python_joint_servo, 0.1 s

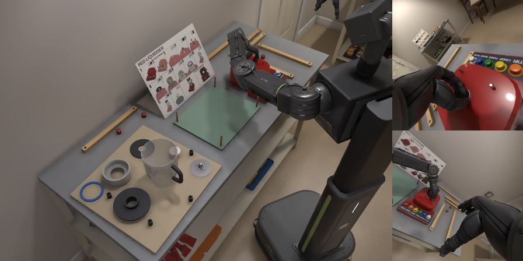R joints 145 52 -109 114 106 -72 41, 448 -155 1286, 0 0 -100, 94 35 0, 81, tips 13 -10 103, 18 89 104, 3 90 105, -11 90 102, -24 88 86. L joints 74 14 -67 43 98 -72 -63, 643 65 962, 0 0 -100, -13 99 0, 25, tips 14 -20 104, 20 -56 105, 5 -58 105, -9 -36 47, -18 -35 42. Torso joints 763. Base. Camera -583 884 2051, 62 -26 -74, -40 -92 -1
right.servo_j([2.538, 0.902, -1.909, 1.986, 1.858, -1.251, 0.722])
right.gripper.move(0.081)
right.move_thumb(0.013, -0.010, 0.103)
right.move_index(0.018, 0.089, 0.104)
right.move_middle(0.003, 0.090, 0.105)
right.move_ring(-0.011, 0.090, 0.102)
right.move_little(-0.024, 0.088, 0.086)
left.servo_j([1.287, 0.251, -1.170, 0.745, 1.705, -1.250, -1.095])
left.gripper.move(0.025)
left.move_thumb(0.014, -0.020, 0.104)
left.move_index(0.020, -0.056, 0.105)
left.move_middle(0.005, -0.058, 0.105)
left.move_ring(-0.009, -0.036, 0.047)
left.move_little(-0.018, -0.035, 0.042)
torso.move(0.763)
base.move(0.000, 0.000, 0.000)

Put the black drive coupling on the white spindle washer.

left.servo_j([1.283, 0.264, -1.172, 0.772, 1.696, -1.234, -1.056])
left.gripper.move(0.027)
left.move_index(0.020, -0.058, 0.105)
left.move_middle(0.005, -0.060, 0.105)
left.move_ring(-0.009, -0.035, 0.047)
left.move_little(-0.018, -0.035, 0.043)
